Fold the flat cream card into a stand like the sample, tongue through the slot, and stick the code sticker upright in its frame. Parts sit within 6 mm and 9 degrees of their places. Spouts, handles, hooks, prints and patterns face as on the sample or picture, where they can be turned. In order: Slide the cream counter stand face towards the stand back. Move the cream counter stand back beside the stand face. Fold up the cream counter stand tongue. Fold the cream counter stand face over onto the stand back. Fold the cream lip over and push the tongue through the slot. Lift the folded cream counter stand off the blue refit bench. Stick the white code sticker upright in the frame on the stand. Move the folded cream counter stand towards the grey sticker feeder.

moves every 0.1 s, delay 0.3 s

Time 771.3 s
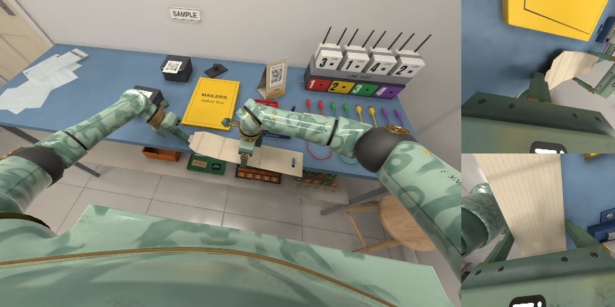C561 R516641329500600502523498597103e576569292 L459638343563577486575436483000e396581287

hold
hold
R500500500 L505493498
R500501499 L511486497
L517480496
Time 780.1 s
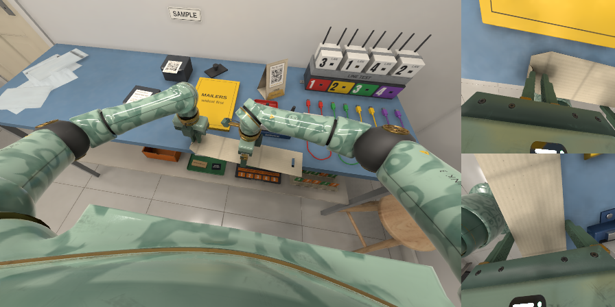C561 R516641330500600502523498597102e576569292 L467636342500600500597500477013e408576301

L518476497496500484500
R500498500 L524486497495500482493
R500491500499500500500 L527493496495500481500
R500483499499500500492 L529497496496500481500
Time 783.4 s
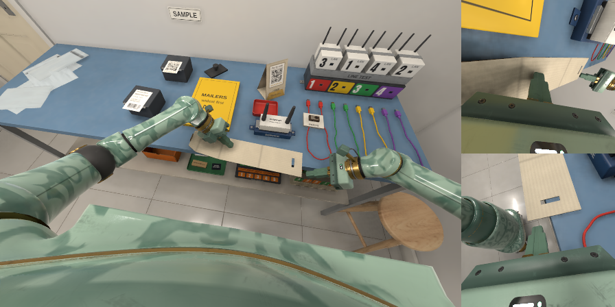C561 R570643308435574516524500597000e629569239 L501639338563577486574436482000e418590293

R490480502500500502500
R490473503501500504500 L501503499
R490470502502500507500
R486465503502500510500
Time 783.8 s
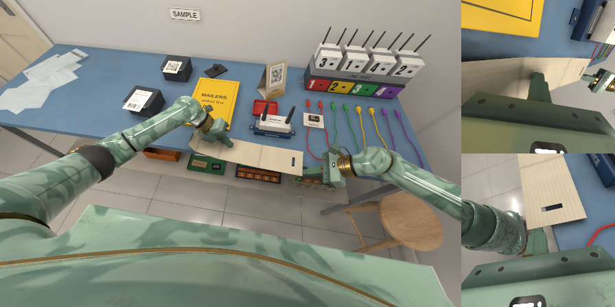C561 R565641309435574516524500597000e628570240 L501639338563577486575436482000e417590293

R480463504502500512500
R474464505503499511500
R468469506503500509500
R462477509
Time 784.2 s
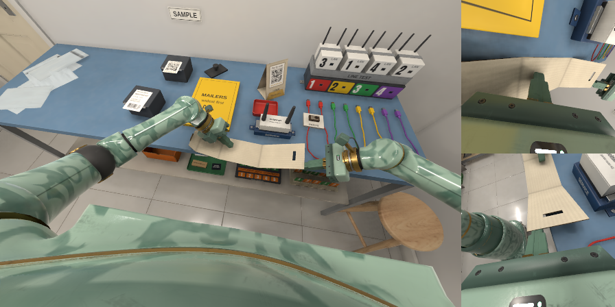C561 R560627310427566517524501597000e630567239 L501639338563577486575436482000e418590293

R459485511500500502500
R457494514
R457501516
R460506520
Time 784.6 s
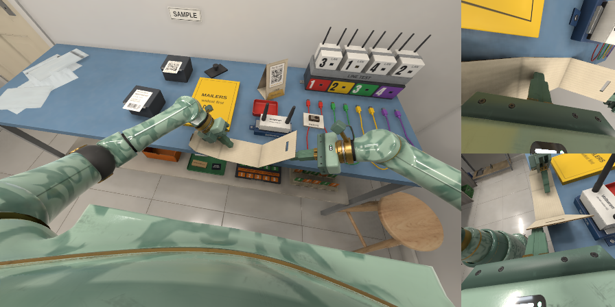C561 R546616313421558519524500597000e628569242 L501639338563577486575436482000e418590293

R462508524
R464511525
R465515524
R468519519501500500500
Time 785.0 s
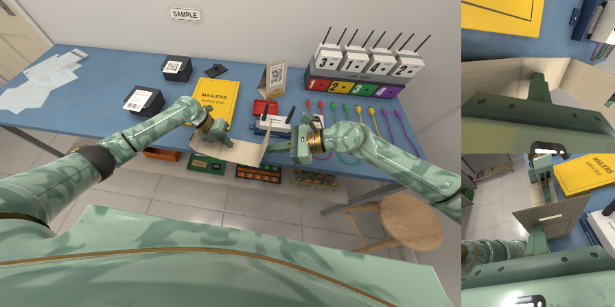C561 R528617321421558519523501597000e620575254 L501639338563577486575436482000e418590293

R472522513
R480522507
R487518504
R494510502
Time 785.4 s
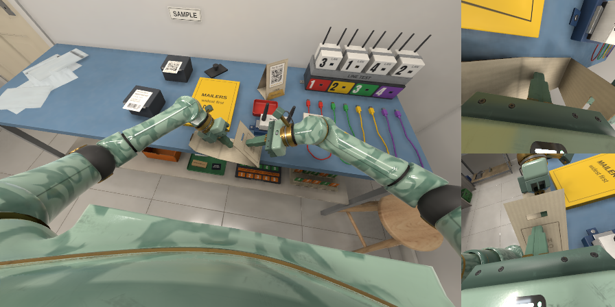C561 R514623330420558518523501597000e607581265 L501639338563577486574436482000e418590293

R498503500
hold
hold
L496497499
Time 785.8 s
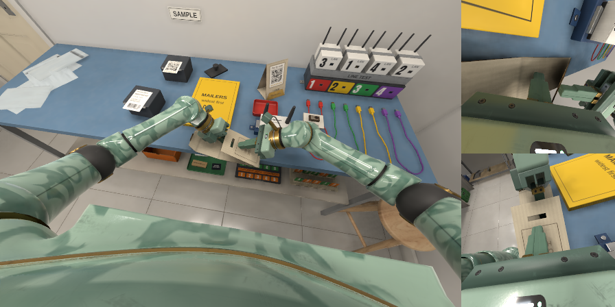C561 R509629331420557519523500597000e600585268 L501639338563577486574436482000e418590293

L491491499
R500500500 L486485500
L483480500
L479475500
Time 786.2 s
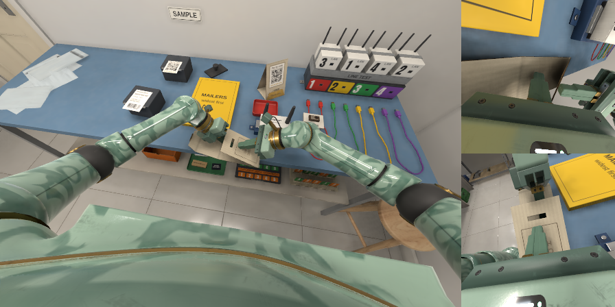C561 R509629331420557519523500597000e600585268 L500638338563577486575436482000e417589293

L478471500e480489499
L487468498
L499469496
L514480495
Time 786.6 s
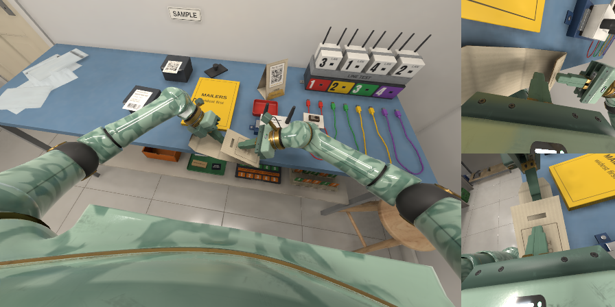C561 R509629331420557519523500597000e600585268 L493629338563577487575436482000e410586293

L524493494
L525504493
L520510495
L510512497
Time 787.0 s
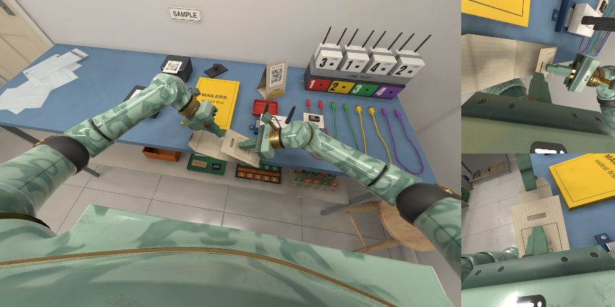C561 R509629331420558519523500597000e600585268 L494619336563577486575436482000e406582295

R501499499500500500520 L503510499
R506496498 L499506500
R512493497500500501535 L500502499
R518491496501500502500 L501498499
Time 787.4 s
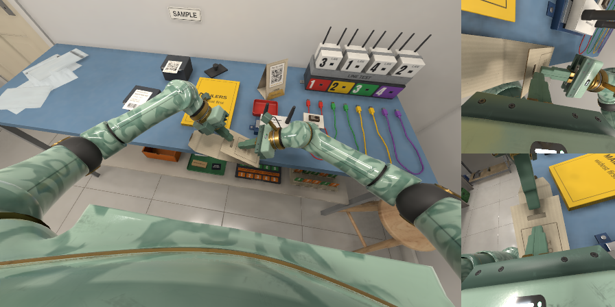C561 R509629331420558519523500597000e600585268 L501623335563577486575436482000e412584296

R522492494501500503528 L502497499
R525496493501500503500 L502496499
R527502493500500503521 L502497499
R528507493500500503500 L501497499
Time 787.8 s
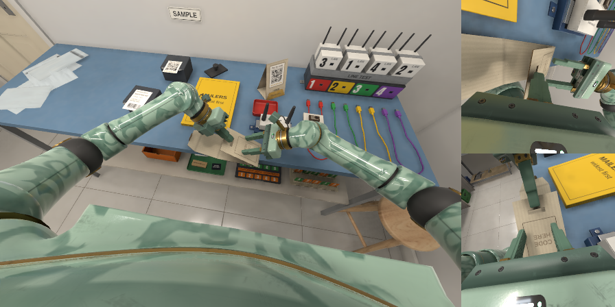C561 R515627330419556519523500597065e604584265 L501623335563577486575436482000e412585295

R528511493501500503511 L501497499
R523510494501500503500 L501496500
R517507496 L502496500
R509504498
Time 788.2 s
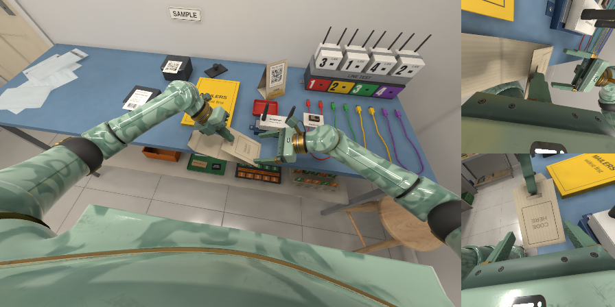C561 R526628327417552520524500597109e610583258 L502622334563577486575436482000e412585296

hold
hold
hold
hold
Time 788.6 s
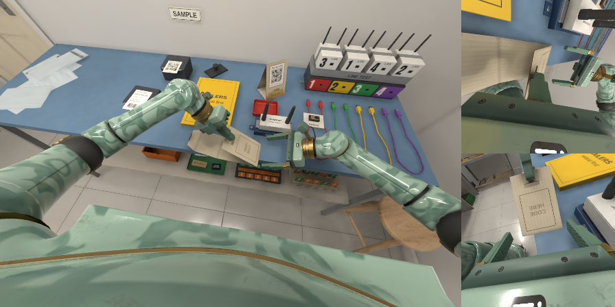C561 R532631326416550520524500597109e613584254 L502621334563577486575436482000e412584296

R493503502
R486507504 L499500499
R481510506500500501500
R481510506
R484509505
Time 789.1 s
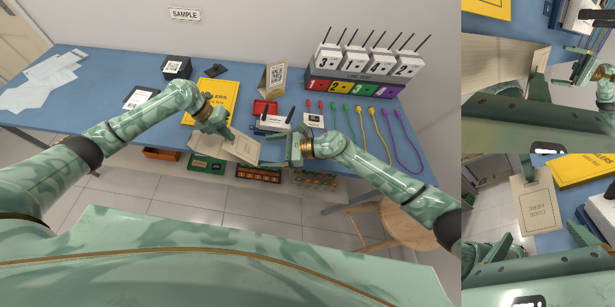C561 R530632326416550520523500597109e612584254 L502621334563577486575436482000e412584296

R487507503
R489506502
R489505502
R489505503
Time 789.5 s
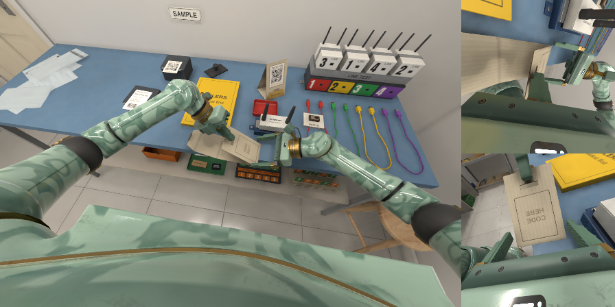C561 R523636329416550520523501597109e606588258 L502621334563577486575436482000e412584296

R490505503
R494503501
R498501500
R499501499500499500497
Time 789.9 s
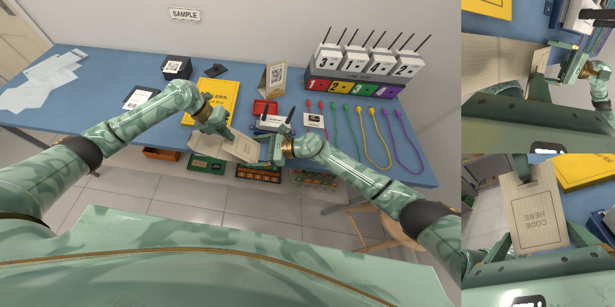C561 R518638330416550520523501597109e602590260 L502621334563577486575436482000e412584296

L500500500
R499500499500500500497
R499500499499500500497
R499500499499499500497
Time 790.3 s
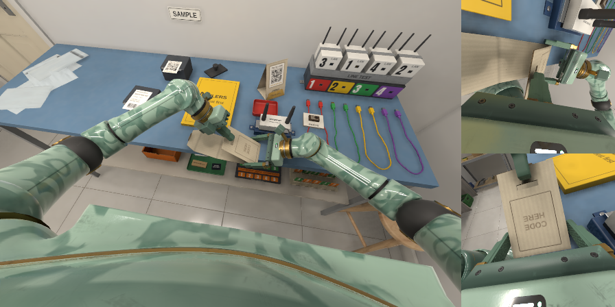C561 R518639330416550520523500597106e601590260 L502621334563577486575436482000e412584296

R499500499500499500497
R499500499500500500500
hold
hold
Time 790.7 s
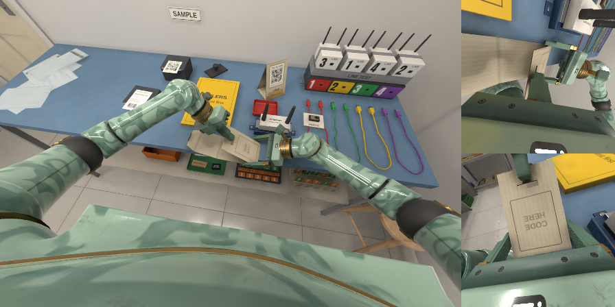C561 R517639330416550520523500597103e601590260 L502621334563577486575436482000e412584296

hold
L498492500
L493484501499499500500
L480483504
L467489506
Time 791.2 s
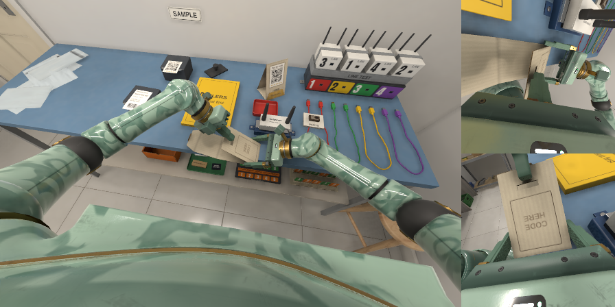C561 R517639330416550520523500597103e601590260 L502621334563577486575436482000e412584296

L456493509
L451497510
L449504511
L449511511e479496485
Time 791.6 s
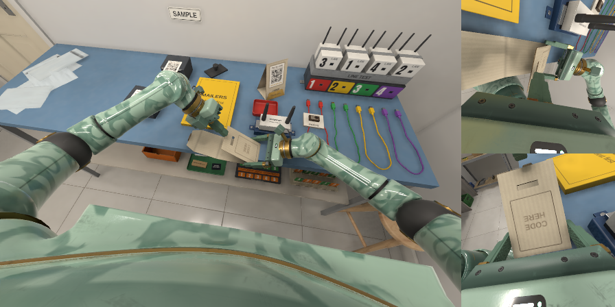C561 R517639330416550520523500597103e601590260 L494616336563577486575436484000e406580296

L450515511
L451517510
L457518509500500500500
L465520508
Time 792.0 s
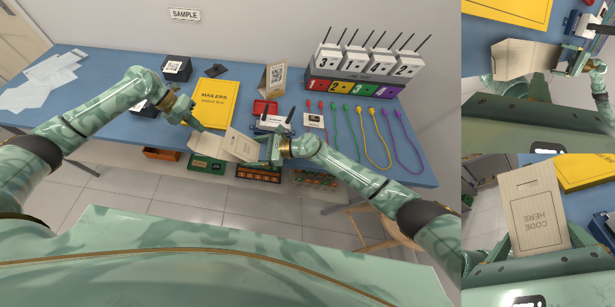C561 R517639330416550520523500597103e601590260 L474617340563576486575436484000e395576291

L479526505
L493530501
L503529498
L510524497
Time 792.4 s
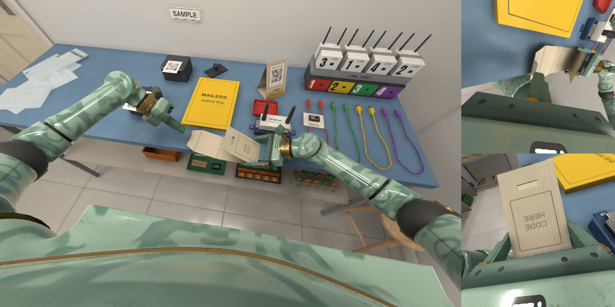C561 R517639330416550520523500597103e601590260 L455624344563576486574435484000e391576287

L515511497
L519498496
L519483496
L517473496500500499533
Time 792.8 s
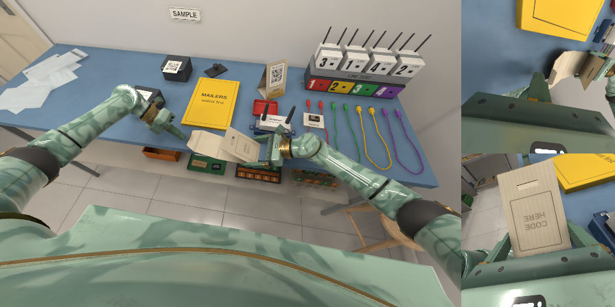C561 R517639330416550520523500597103e601590260 L455636344563576486574435484000e395580286

L517468496499500497500
L520469495499500495540
L526473494499500494540
L530478493499500495540
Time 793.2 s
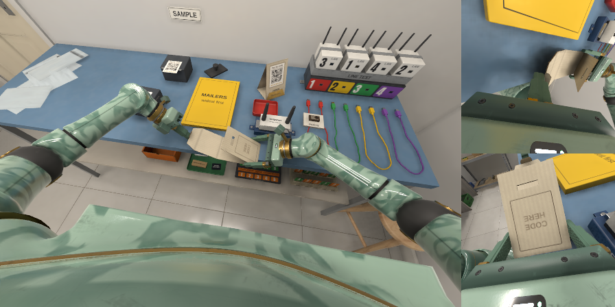C561 R517639330416550520523500597103e601590260 L462631343563576486574435484000e395580287

L534484492499500497524
L534488492
L530492493500500499500
L523495495
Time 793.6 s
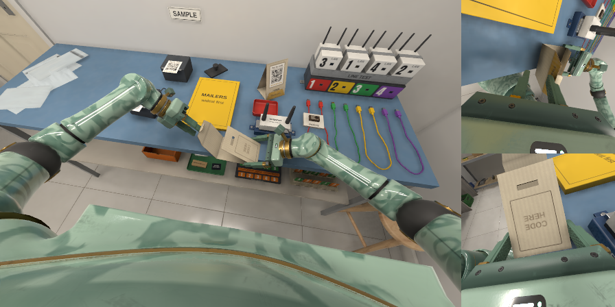C561 R517639330416550520523500597103e601590260 L473620341568572485570430485040e395578289

L513498497
L504499499
hold
hold
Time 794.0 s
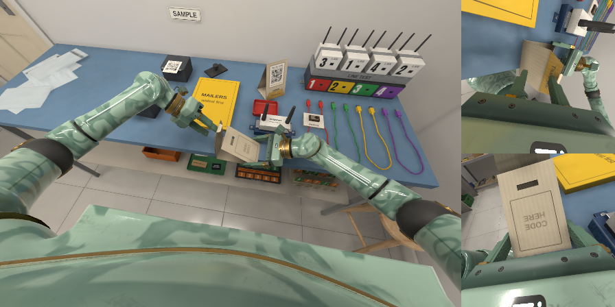C561 R517639330415549520523500597103e601590260 L485616338569571485569429485043e400580292

L505500498
L510501497
L513501497
L512502497
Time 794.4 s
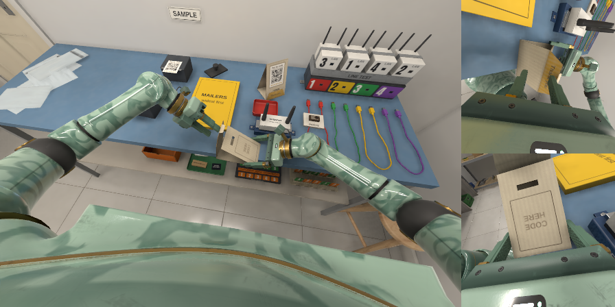C561 R517639330415549520523500597103e601590260 L486616338569571485569429485043e401580292

L511502497
L510504497
L509505498
L508507498
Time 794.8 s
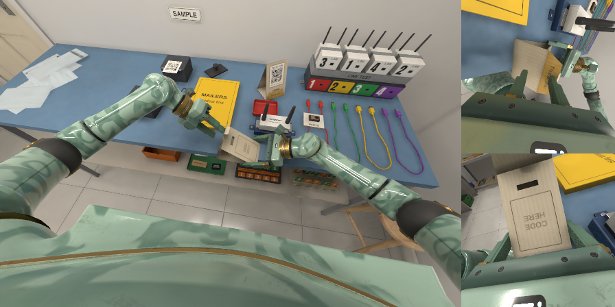C561 R517639330416550520523500597103e601590260 L491617337569571485569429485043e404582293

L507508498
L505510498e507508497
L504510499
L503510499
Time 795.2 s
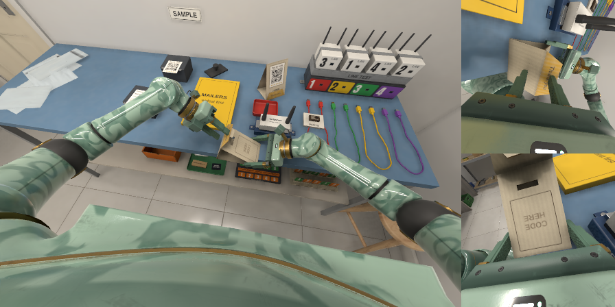C561 R518639330416550520523500597103e601590260 L495619336570570485569429485043e406583293

L502509499
L500509499
L498508500
L499507500
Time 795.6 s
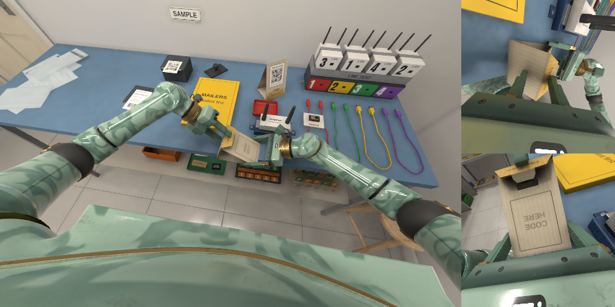C561 R517639330416550520523500597103e601590260 L496622336570570485568429485043e408585292

hold
L500502499
hold
hold
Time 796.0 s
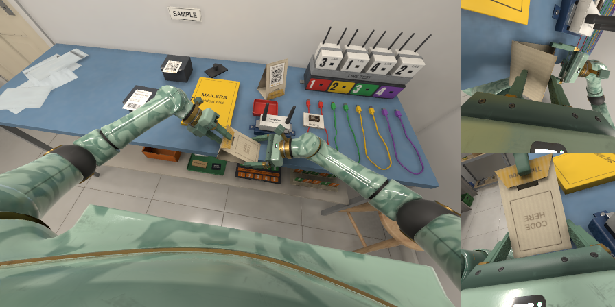C561 R517639330416550520523500597103e601590260 L496625336570570485569429485043e408586291

L500500500500500500500
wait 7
L500500500500500500517
hold
hold
hold
hold
hold
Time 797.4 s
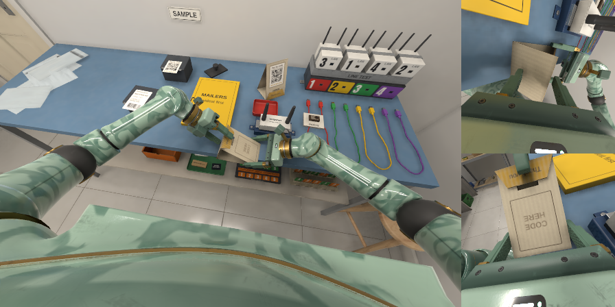C561 R517639330416550520523500597103e601590260 L496625336570570485569429485060e408586291

L494494500
L488489501
L480483504
L474479506
L469477510500496501500
R500499500 L468479515499491501500
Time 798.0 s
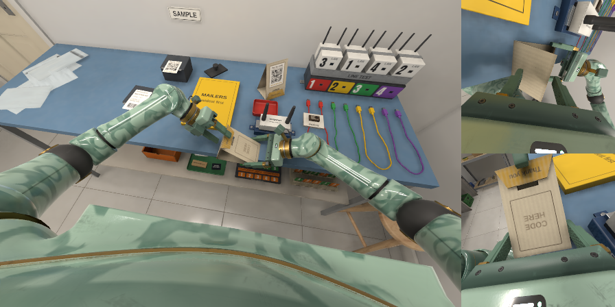C561 R517639330416550520523500597103e601590260 L493623336570570485569429485060e406585291

R500492500 L473485519499486500500
R500482500 L480490522499482500492
R500472499 L484495524499478501500
R501467499500500499500 L485497526500475501494
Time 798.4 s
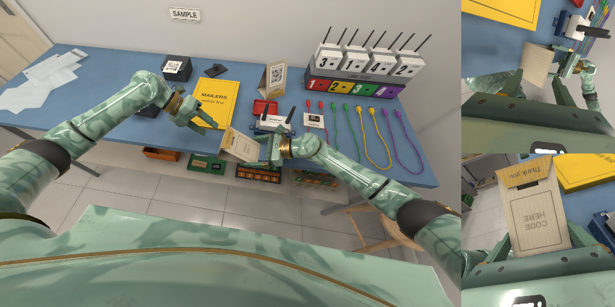C561 R517639330416550520523500597103e601590260 L481614340570571489570429490060e397579290

R501465497499499498500 L484498527500474501500
R502465495499499496500 L484498527500473501497
R505464491498499493500 L484497528500473501500
R506463487498498491500 L484498527500473501496
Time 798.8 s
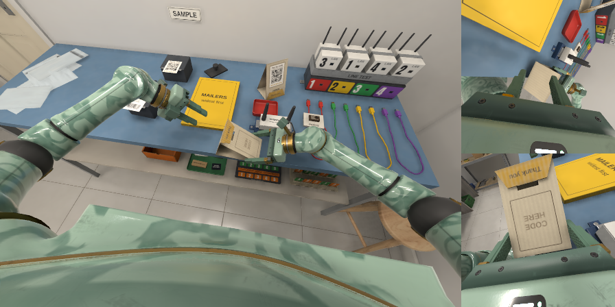C561 R518629330416550520523500597103e606586261 L474612350569571510570430512049e392576287

R508461485497497489500 L483498527500473501500e501503499
R508461484497497487500 L482498527500473501497e504505500
R509461483497497486500 L482498527499473501500
R509463483497497487500 L482498526499472501496
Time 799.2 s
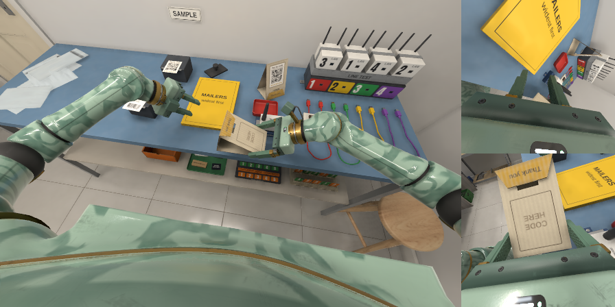C561 R519614326421558518522500598103e613576264 L467611362560572535561431538042e390575286

R508469486497498490500 L482498525500472501500
R506478490498498492500 L482498525500473502495
R503488494 L482498524500474502500
L484498522500476502500
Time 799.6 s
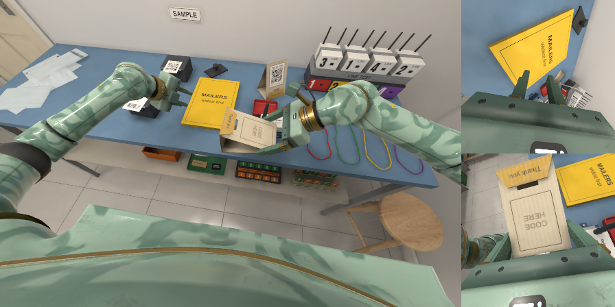C561 R523598320433573512518500598103e618562269 L459610373542573554542432560035e392577287

L487499516499481501500
L491498511499487501500
L495499505500493501500
hold
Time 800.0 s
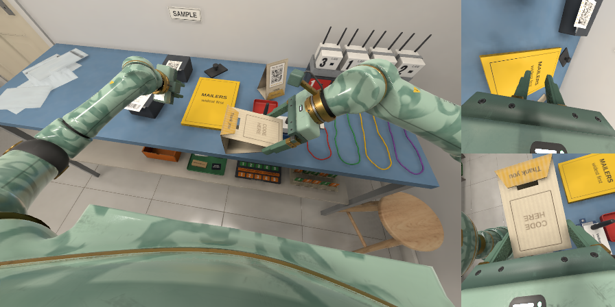C561 R525592317438578510517501599103e618557271 L452609383518574565519433572030e399579291

hold
hold
B501501500
B504504500
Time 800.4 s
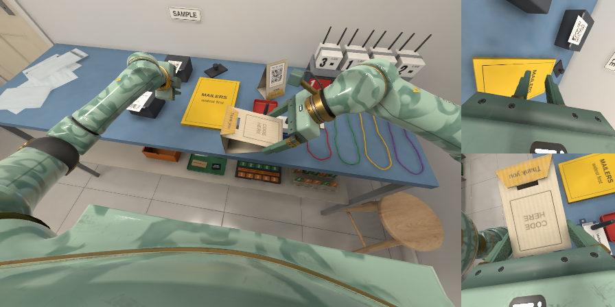C561 R525592317438578510517501599103e618557271 L449609386510574566510433574030e402580293

L500500500 B509509500
B515514500
B519518500
B522520500
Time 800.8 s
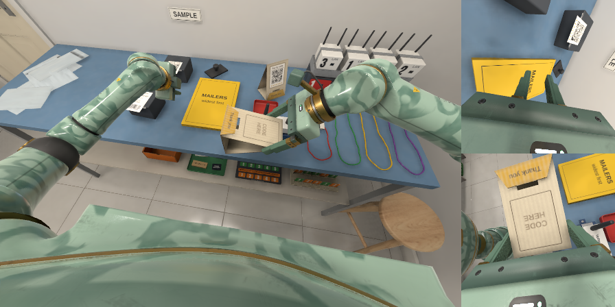C561 R524592317438578510517500599103e618557271 L449609386509574566510433574030e401580293

B524523500
B525524500
B525524500
B524523500
